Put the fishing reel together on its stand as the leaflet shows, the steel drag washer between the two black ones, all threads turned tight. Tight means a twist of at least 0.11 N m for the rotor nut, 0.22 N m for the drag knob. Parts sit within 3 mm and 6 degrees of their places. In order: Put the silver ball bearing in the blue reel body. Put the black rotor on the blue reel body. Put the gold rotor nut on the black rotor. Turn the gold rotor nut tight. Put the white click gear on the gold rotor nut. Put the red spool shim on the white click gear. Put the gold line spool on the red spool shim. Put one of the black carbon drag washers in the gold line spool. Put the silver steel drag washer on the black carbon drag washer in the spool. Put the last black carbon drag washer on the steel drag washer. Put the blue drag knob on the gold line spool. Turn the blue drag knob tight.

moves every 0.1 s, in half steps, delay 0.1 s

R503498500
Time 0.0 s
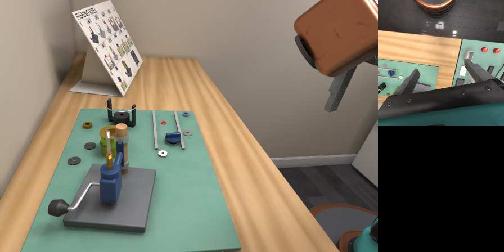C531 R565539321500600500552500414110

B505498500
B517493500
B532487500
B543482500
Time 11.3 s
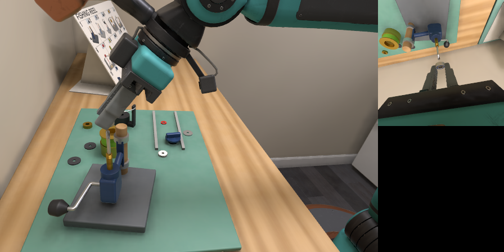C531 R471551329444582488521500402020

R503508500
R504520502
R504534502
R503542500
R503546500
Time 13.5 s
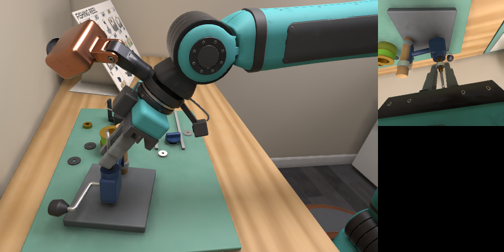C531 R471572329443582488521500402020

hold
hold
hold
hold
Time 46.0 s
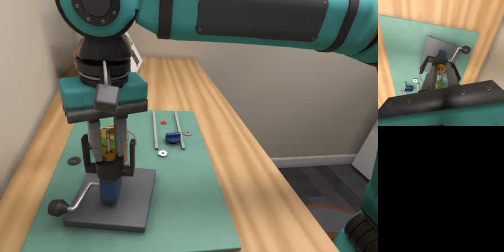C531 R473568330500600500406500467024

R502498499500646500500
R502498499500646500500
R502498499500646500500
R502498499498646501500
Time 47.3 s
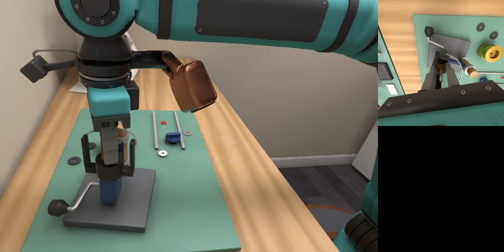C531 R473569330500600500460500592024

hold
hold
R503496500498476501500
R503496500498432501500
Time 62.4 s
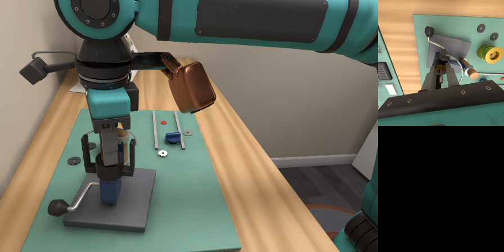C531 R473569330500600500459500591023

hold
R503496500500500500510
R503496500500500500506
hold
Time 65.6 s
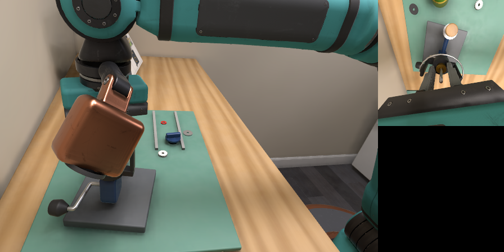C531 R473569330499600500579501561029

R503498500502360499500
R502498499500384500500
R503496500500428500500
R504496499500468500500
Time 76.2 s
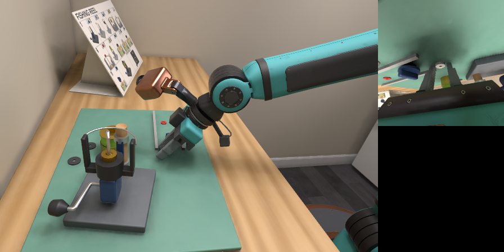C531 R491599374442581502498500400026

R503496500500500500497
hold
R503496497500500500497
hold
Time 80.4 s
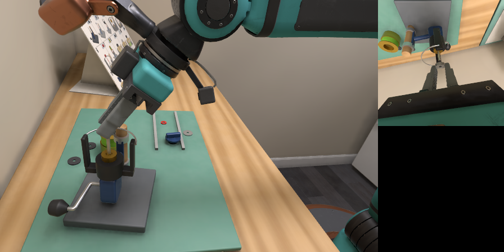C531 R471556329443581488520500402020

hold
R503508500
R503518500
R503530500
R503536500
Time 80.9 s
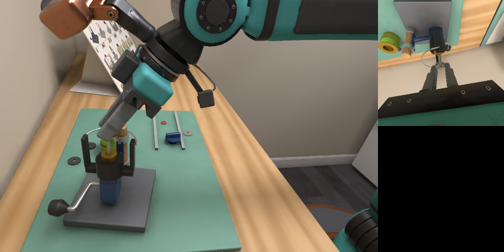C531 R471558329443581488520500402020

R503534500
R503530500
R503522500
R502514499500500500507
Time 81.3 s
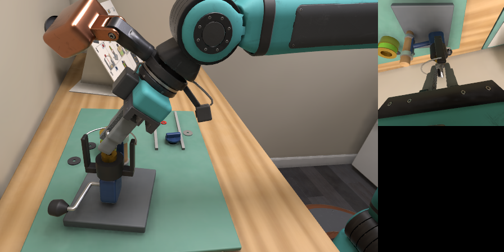C531 R471564329443581488520500402020

hold
hold
hold
R504498499
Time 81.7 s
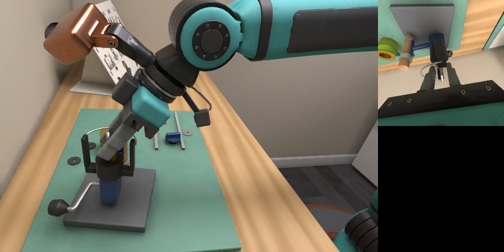C531 R471565329443581488520500402027

hold
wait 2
R510484502
R518468506
R536444517
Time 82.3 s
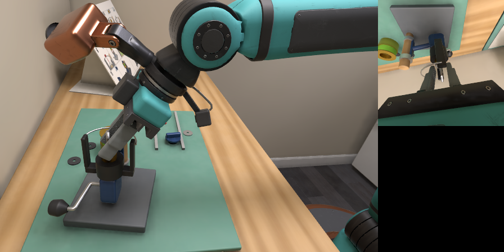C531 R472565329443581488520500402027

R549432532500504500500
R550448562500508500500
R545474590500514500500
R532512612500516500500
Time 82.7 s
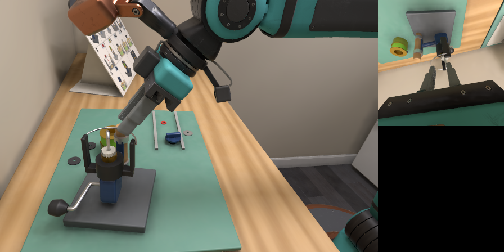C531 R479555336443581490518500402027

R524534621500518500500
R519548623501520502500
R516552623501520502500
R516552623501520502500
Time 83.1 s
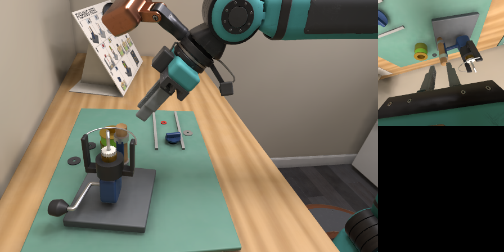C531 R482561356442581495508500400027

R514552625500520500500
R516552626500520500500
R516554626501520502500
R517554625503520500500
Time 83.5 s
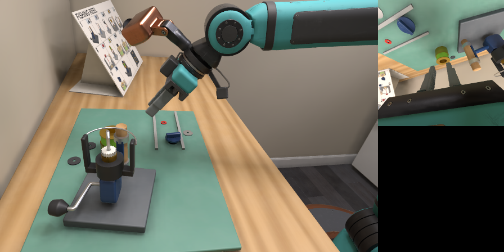C531 R484570376441581501497499400027

R517552625503520500500
R516552623503520500500
R516554623501520502500
R514560615501520502500
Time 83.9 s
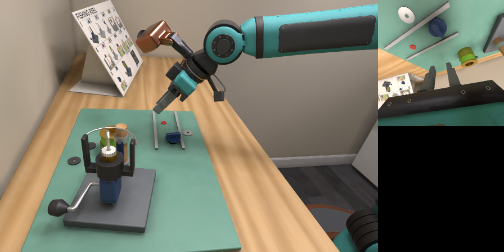C531 R487579397441581508486500401027

R513564602500518500500
R509560569
R507550539
R505530515
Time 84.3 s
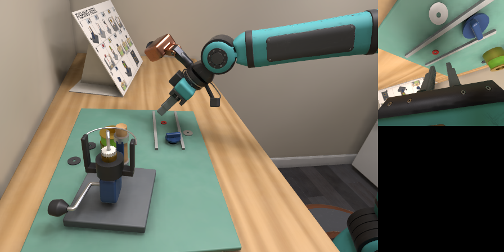C531 R488590412442581513477499403027

R504514505503502500500
hold
hold
hold
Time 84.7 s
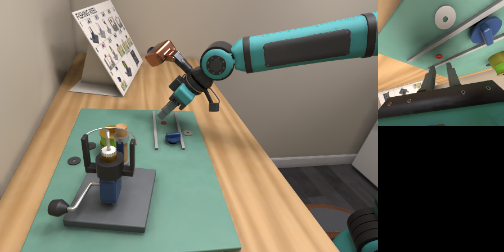C531 R488593413442581514476500403027

hold
R502510499
R502520499
R502530499
R503528500
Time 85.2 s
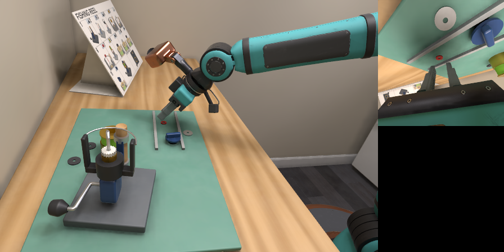C531 R488595413443581514476500403027

R503518500
R503508500
hold
hold
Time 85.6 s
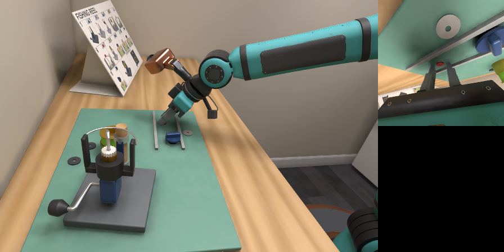C531 R488599413443581514476500403027

R502496499500500500497
hold
hold
R503498500498500501497
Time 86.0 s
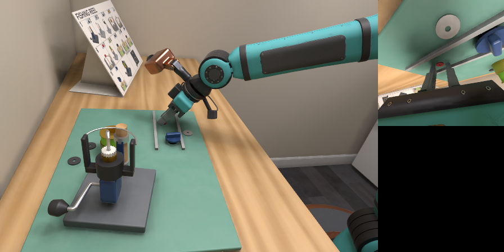C531 R488599413443581514476500403024

hold
R503498500500500500497
hold
R502496499500500500497
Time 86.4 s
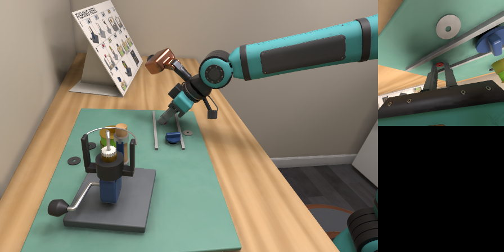C531 R488599413442581514476500403018

hold
hold
hold
hold
R504482499
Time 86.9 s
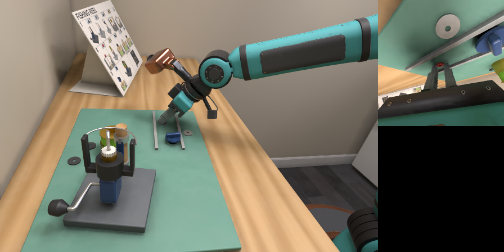C531 R488599413442581514476500403016

R503464495
R499436480500496500500
R493418458500494500500
R487414429500488500500
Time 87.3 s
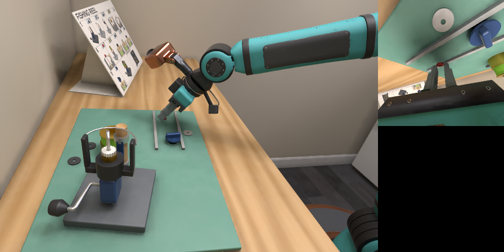C531 R488593412442581513477500403016

R484420404501486502500
R481428388500482500500
R480434381500482500500
R477434380500482500500
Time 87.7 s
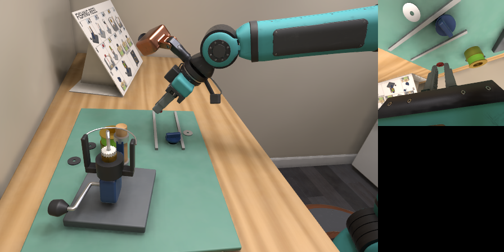C531 R485580397441581509485500401016

R478436379500482500500
R478434379498480501500
R478436379498480501500
R478436379498480501500
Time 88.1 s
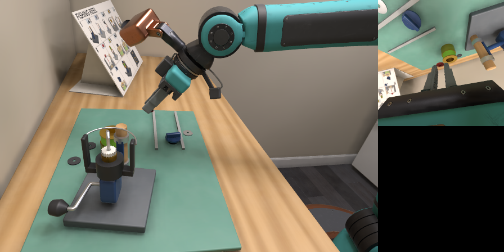C531 R481570377441581503495501400016

R477434380498482501500
R478434379498482501500
R478434379498482501500
R478436379500480500500
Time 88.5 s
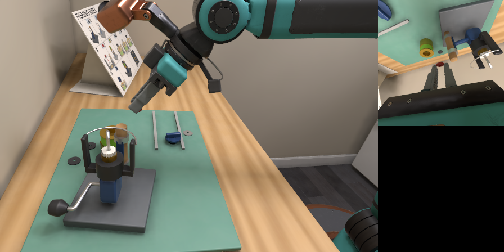C531 R477559357441580497505500400016

R478438379500480500500
R478444382500480500500
R480458391497482500500
R487486419
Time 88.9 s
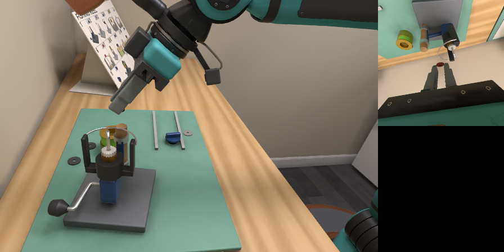C531 R473550337442581491516501401016

R492510454
R500518482498498501500
R502512496
hold
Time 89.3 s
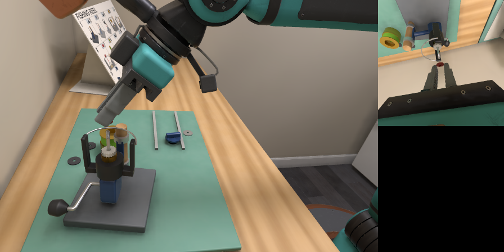C531 R471551329442581488520500402016

hold
hold
hold
R503506500
R504514499
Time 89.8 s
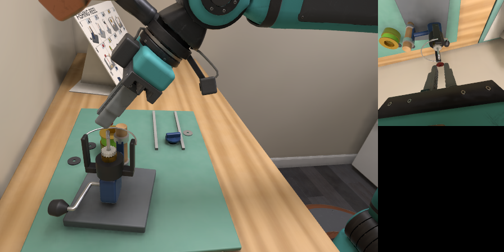C531 R471551329442580488520500402016

R504518499
R504514499
R503510500
R503508500
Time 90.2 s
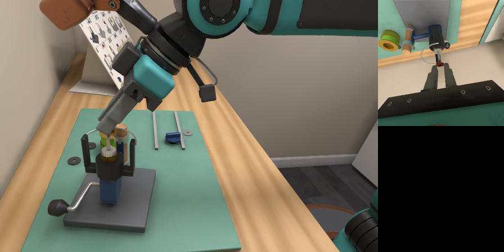C531 R471555329442580488520500402016

hold
hold
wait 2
R503506500
R502516499
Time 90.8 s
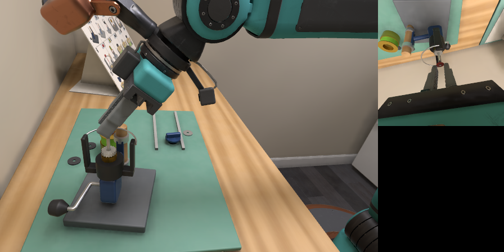C531 R471556329442580488520500402016

R502528499
R502532499
R503528500
R503524500
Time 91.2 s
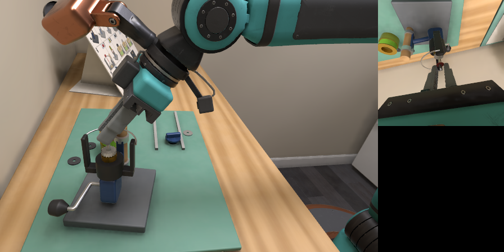C531 R471559329442580488520500402016

R503516500
R503510500500500500509
hold
hold
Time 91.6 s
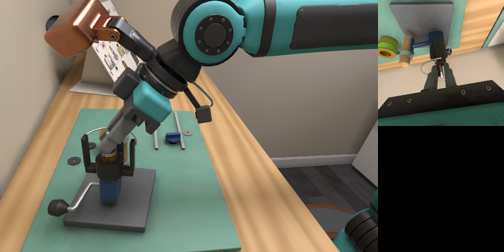C531 R471563329442580488520500402020

hold
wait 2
R502482499
R503462500500500500503
R499430508
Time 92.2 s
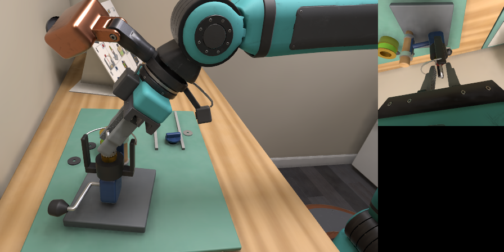C531 R471563329442581488520500402026

R497414524501502502510
R488436560501508502500
R480472596500514503510
R472508624500518503500
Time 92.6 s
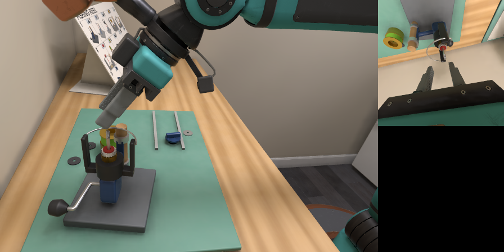C531 R470552335441580489518500402048

R469524637500520503514
R469530639500522503500
R471532635501520504507
R473548620501518504500
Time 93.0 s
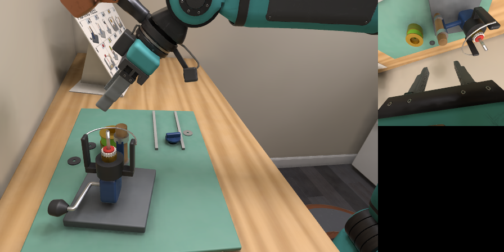C531 R464556360439579496506499400069

R479568599503516503500
R486592564
R493602535501506502500
R499592511
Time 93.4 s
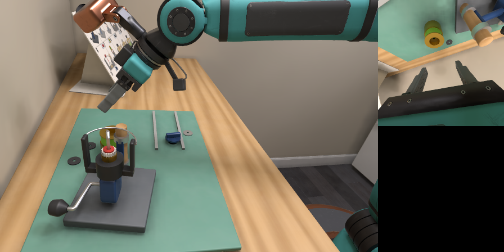C531 R461567372439579501499500400069

R503570503
R506540500
hold
hold
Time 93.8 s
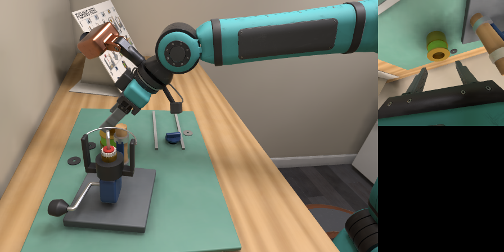C531 R461579373438578501499500400069

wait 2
R502504499
R502512499
R502524499
R503528500
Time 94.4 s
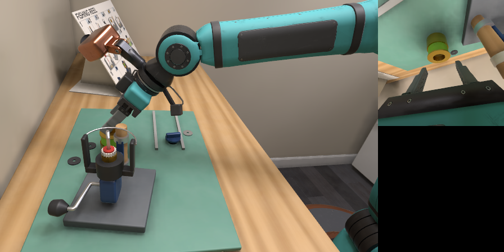C531 R461581373438578501499500400069

R503526500
R503520500
hold
R502504499
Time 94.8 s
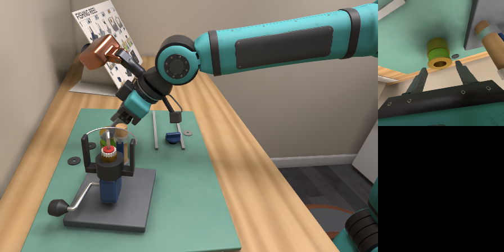C531 R460585373438578501499500400069

hold
R502498499500500500493
R503496500
R503496500500500500493
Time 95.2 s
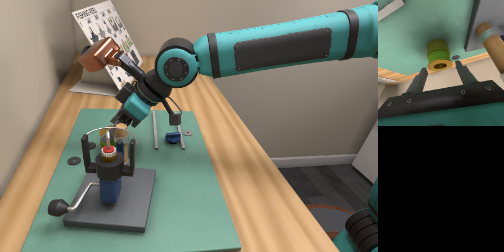C531 R460586373438579501499500400062

hold
R503496500500500500493
hold
hold
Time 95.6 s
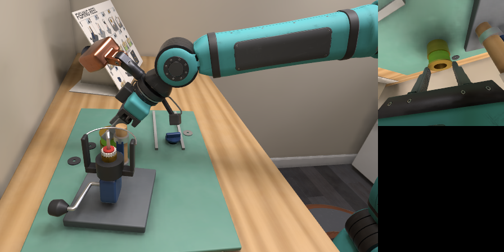C531 R460586373438579501499500400053

hold
R502482499500500500493
R502464499
R502432499
R504408499
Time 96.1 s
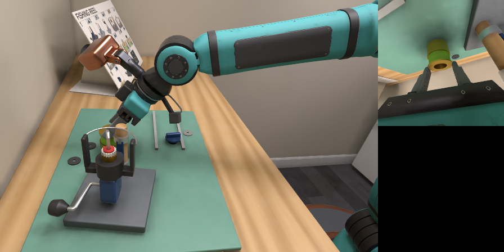C531 R460584373438579501499500400053

R505388496
R506382492
R509382477501498502500
R513386460501494502500
